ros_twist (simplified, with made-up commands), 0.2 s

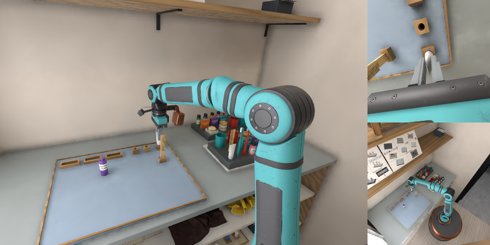R 721 132 79, 0 0 -100, 100 -2 0, 13. Camera -88 405 557, 81 -41 -42, -43 -90 5

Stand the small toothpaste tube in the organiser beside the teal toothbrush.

twist: {linear: {x: 0.002, y: -0.012, z: 0.083}, angular: {x: 0.00, y: 0.00, z: 0.00}}
gripper: {position: 0.010}
